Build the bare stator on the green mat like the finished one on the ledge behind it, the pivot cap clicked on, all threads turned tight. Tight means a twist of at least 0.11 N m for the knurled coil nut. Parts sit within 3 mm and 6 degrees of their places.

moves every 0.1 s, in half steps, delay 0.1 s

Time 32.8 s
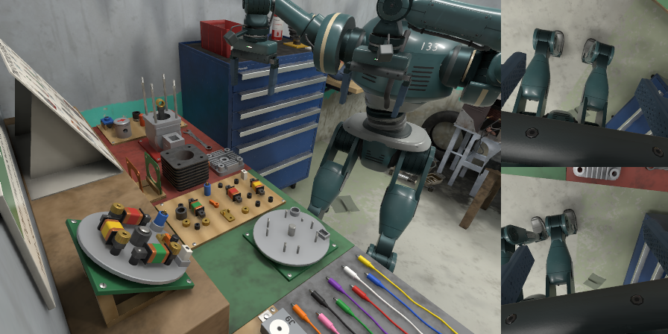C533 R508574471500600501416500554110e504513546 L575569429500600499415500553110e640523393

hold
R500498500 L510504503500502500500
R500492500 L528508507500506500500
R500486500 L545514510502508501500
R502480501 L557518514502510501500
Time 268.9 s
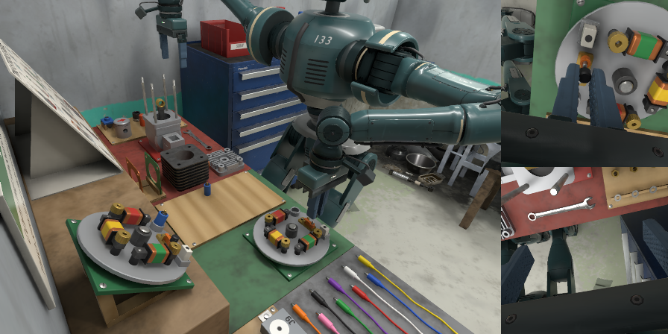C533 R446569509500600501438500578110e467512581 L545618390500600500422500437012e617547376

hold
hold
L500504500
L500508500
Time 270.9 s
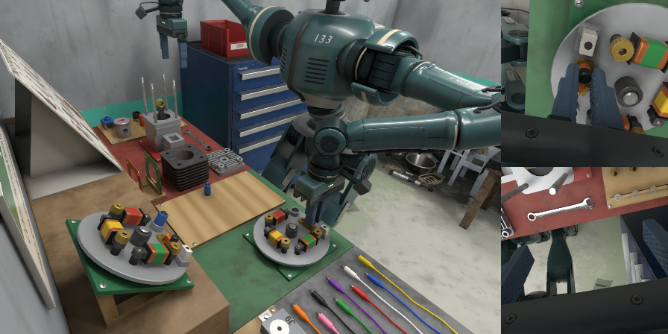C533 R446570509500600500438500578110e467511581 L545623390500600499422500437013e616548375

L500510500
L500504500
hold
L499502498
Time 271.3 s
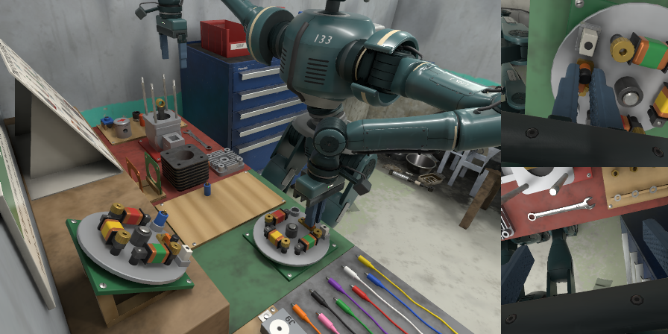C533 R446570509500600501438500578110e467511581 L545623391500600500422500437012e616548375

hold
hold
hold
L499500498
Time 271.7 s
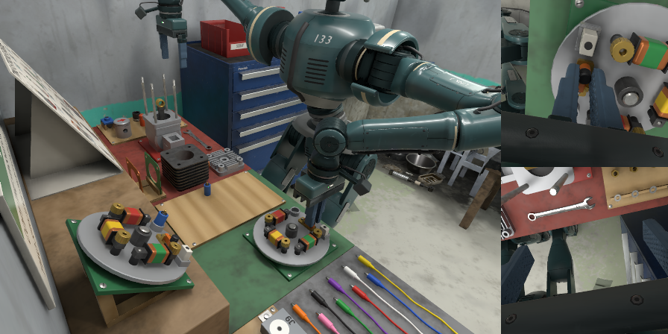C533 R446570509500600501438500578110e467511581 L545623390500600500422500437012e616548375

L500498500
L500496500
hold
hold
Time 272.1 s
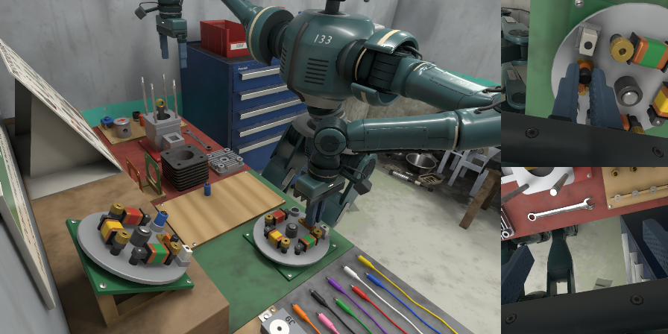C533 R446570509500600501438500578110e467511581 L545622390500600500422500437012e616548375

hold
L500502500500500500510
L500502500500500500507
L500490500
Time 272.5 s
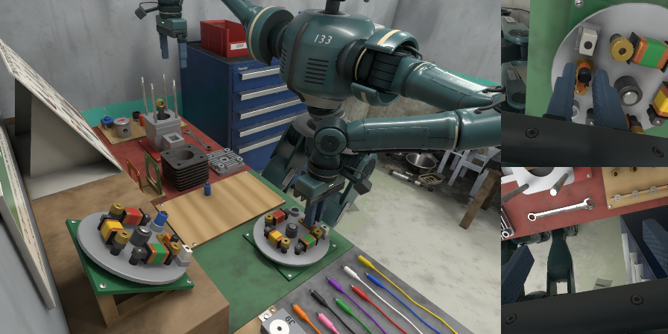C533 R446570509500600501438500578110e467511581 L545622390500600500422500437019e616548375

L500476500
L506478504
L512488508
L512498508
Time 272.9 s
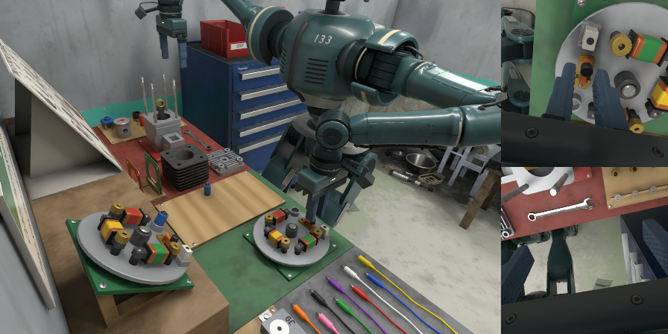C533 R446570509500600501438500578110e467511581 L546618391500600500422500437019e618547376

L510504509
L507508506
L503510501
L500514500
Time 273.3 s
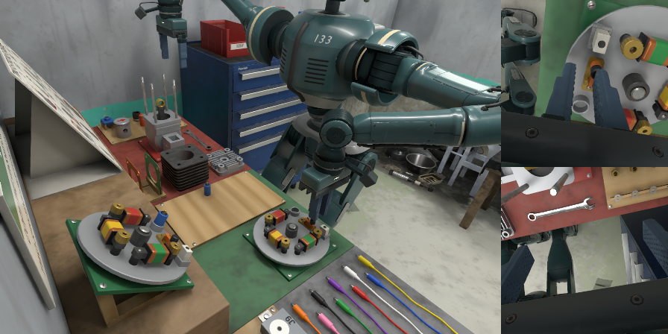C533 R446570509500600501438500578110e467511581 L548620392500600500422500437019e619548376

L500516500
L500518500
L500524500
L500530500
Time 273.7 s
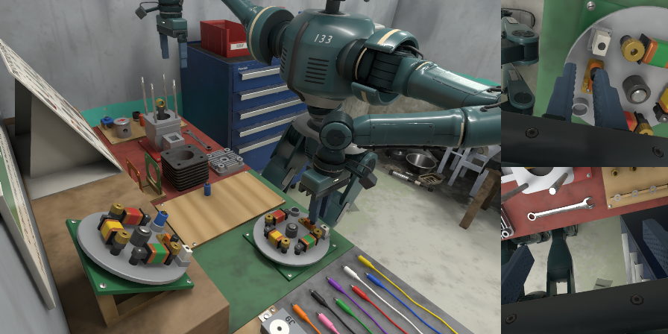C533 R446570509500600500438500578110e467511581 L548621392499600499422499437018e619548376

L500532500
hold
hold
L503522501
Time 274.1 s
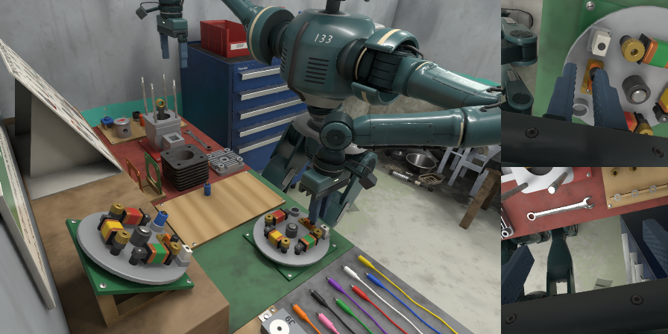C533 R446570509500600500438500578110e467511581 L548621392499600498422498437018e619548376

L503512501
L500500500
L500488500
L500482500
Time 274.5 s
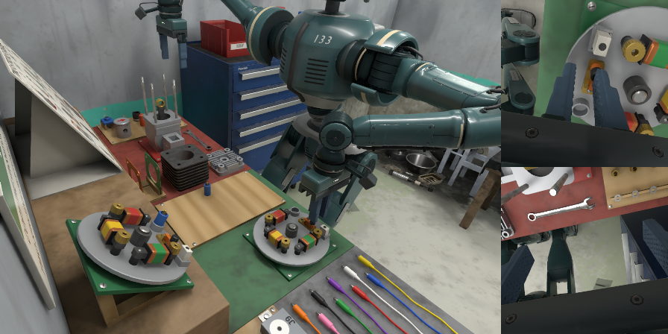C533 R446570509500600501438500578110e467511581 L548620392500600500422500437019e619548376

L501482502
L500490500
hold
hold
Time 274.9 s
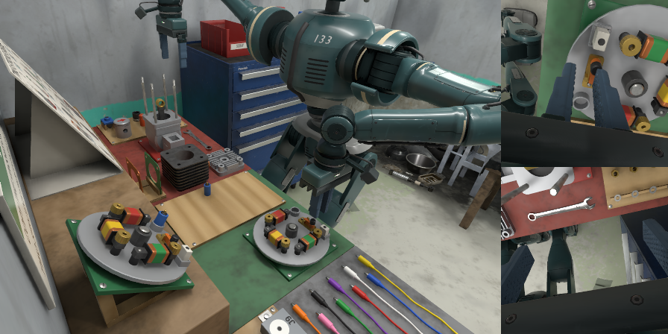C533 R446569509500600501438500578110e467511581 L548617392500600500422500437019e620548377

hold
L484500509500500500508e480490493
L462500518e450484483
L438498527
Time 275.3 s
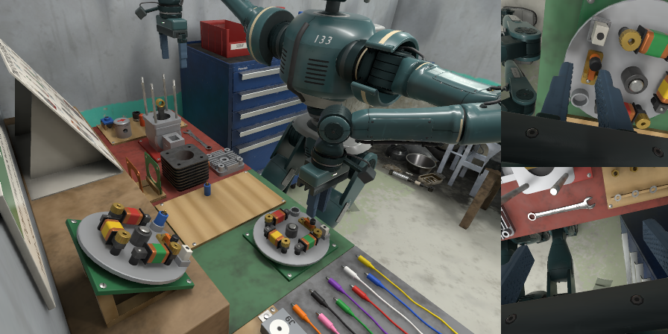C533 R446570509500600501438500578110e467512581 L544617394500600500422500437027e615546375

L422500536
L410500543
L402500546
L400500547e380488503
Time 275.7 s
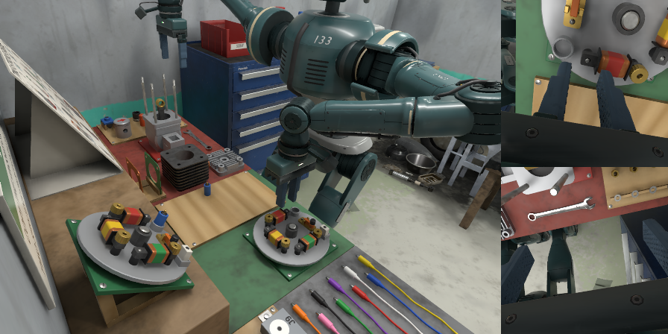C533 R446569509500600501438500578110e467512581 L528617402501600500422500437027e597544372

L402500546
L402500546501502502500
L402500546
L402500546
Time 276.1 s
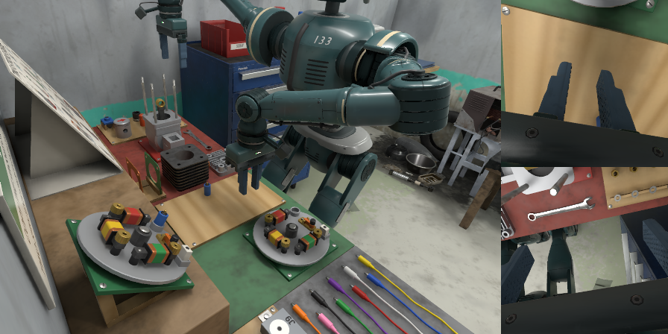C533 R446570509500600501438500578110e467512581 L503617413501600500422500438027e565543376

L404502545
L416504538
L430508530501500502500
L454516521
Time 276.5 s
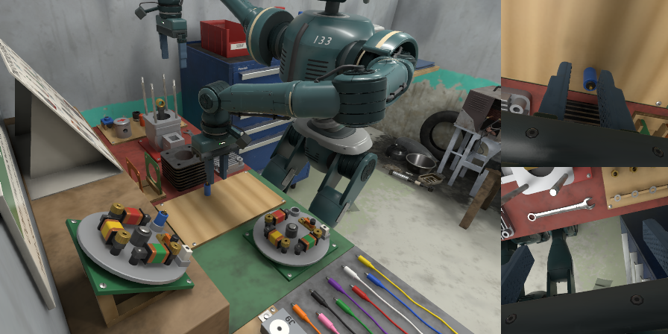C533 R446570509500600501438500578110e467512581 L485618421500600500422500438027e547545385

L476520510
L492514501
hold
hold
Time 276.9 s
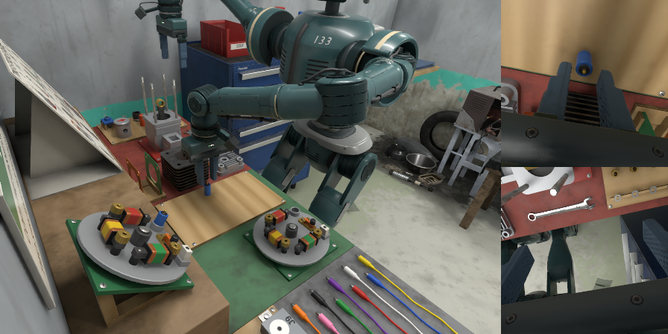C533 R446570509500600501438500578110e467512581 L481621422500600500422500438027e545547387

hold
L500504500
L500510500
L500518500e498504501
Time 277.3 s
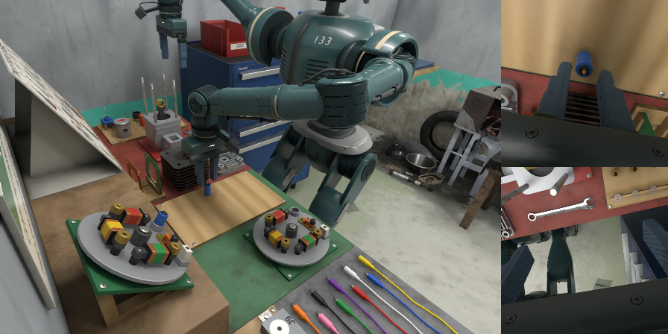C533 R446570509500600501438500578110e467512581 L481622423500600500422500438027e545548387

L500522500e497504503
L501518502
L503510501
L499500498
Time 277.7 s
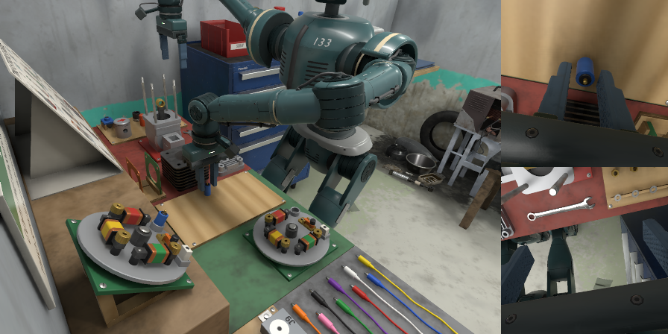C533 R446570509500600501438500578110e468512581 L481626423500600500422500438027e544549387

hold
hold
hold
hold
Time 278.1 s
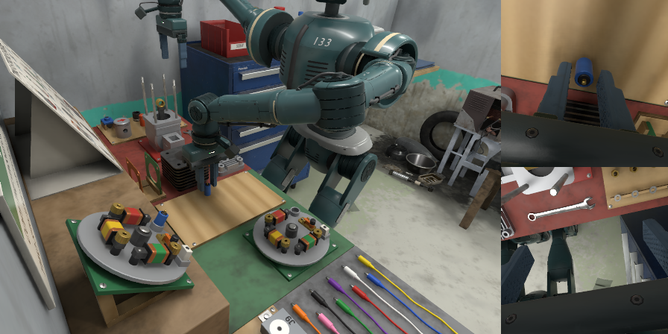C533 R446570509500600501438500578110e468512581 L481626422500600500422500438027e544549387

L500500500500500500473
hold
hold
hold
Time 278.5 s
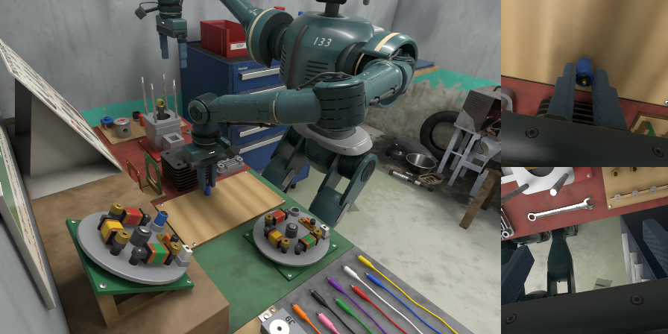C533 R446570509500600501438500578110e468512581 L481626422500600500422500438017e544549387

hold
hold
L501490502
L503474501
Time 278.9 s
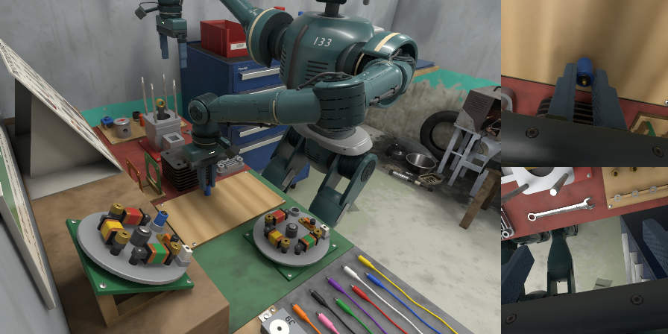C533 R446570509500600501438500578110e468512581 L482626422500600500422500438017e544549387

L513454495
L532438489
L556440479
L579456470
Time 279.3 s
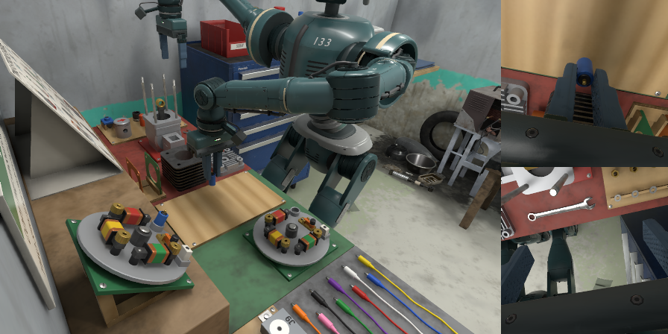C533 R446570509500600501438500578110e468512581 L488613420499600500422499438017e552542383

L593476464
L599492462
L599500462e599496468
L599502462e604498475
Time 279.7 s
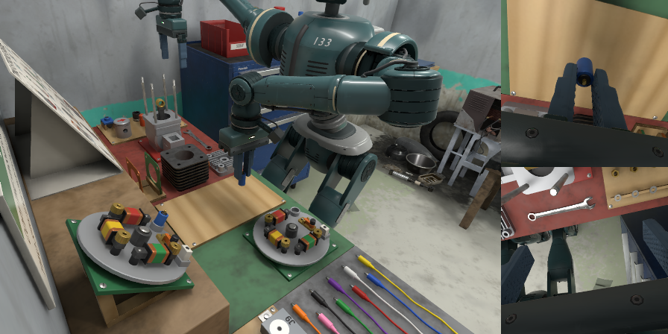C533 R446570509500600501438500578110e468512581 L510610412499600500422500438017e573540374

L599502462499500498500e607504483
L599504462e611508492
L590506466
L575512472
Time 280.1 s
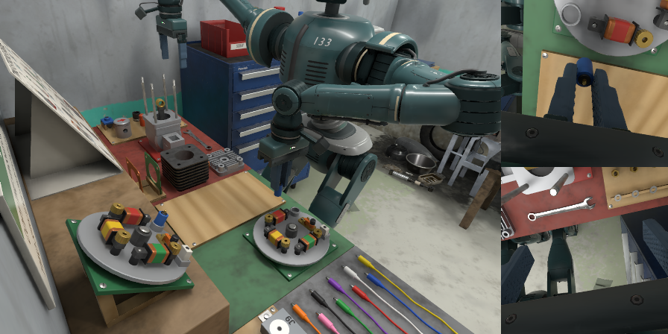C533 R446570509500600501438500578110e468513581 L531611405499600500422500438017e597542372

L551522482
L522530491
L504524499
L498512501
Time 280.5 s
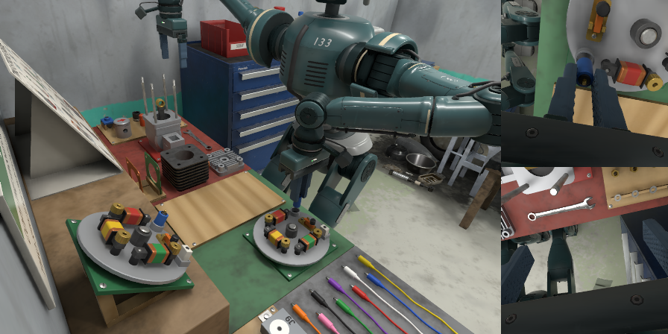C533 R446570509500600501438500578110e468513581 L537615402500600500422500438017e605545373

hold
hold
hold
L499502498
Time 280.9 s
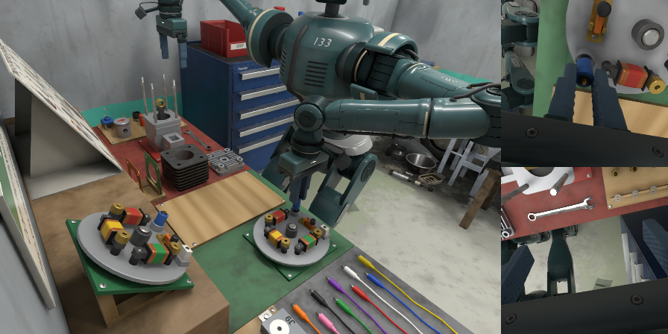C533 R446570509500600501438500578110e468513581 L537616402500600500422500438017e604545373

L499506498
L500508500
L498508501
L498510501
